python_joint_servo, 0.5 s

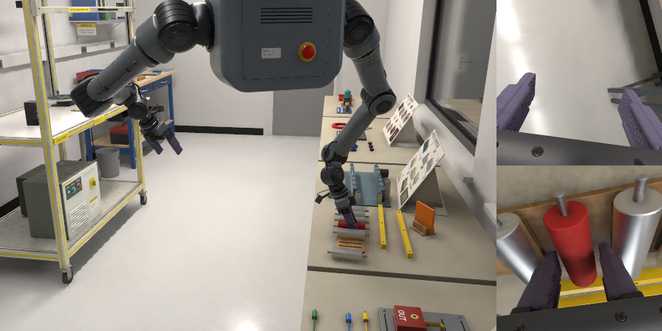R joints 29 41 -87 62 -52 -36 -131, 248 -422 878, -21 -35 -91, 86 -51 0, 44. L joints 37 44 -45 83 -65 -10 -127, 529 214 1152, 19 -50 -85, -80 -58 16, 94. Torso joints 771. Base. Camera -1212 458 1657, 91 -29 -31, -31 -95 0
right.servo_j([0.510, 0.707, -1.522, 1.080, -0.913, -0.636, -2.285])
right.gripper.move(0.044)
left.servo_j([0.643, 0.763, -0.793, 1.449, -1.130, -0.181, -2.211])
left.gripper.move(0.094)
torso.move(0.771)
base.move(0.000, 0.000, 0.000)

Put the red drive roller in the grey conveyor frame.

right.servo_j([0.503, 0.692, -1.527, 1.040, -0.889, -0.618, -2.301])
right.gripper.move(0.004)
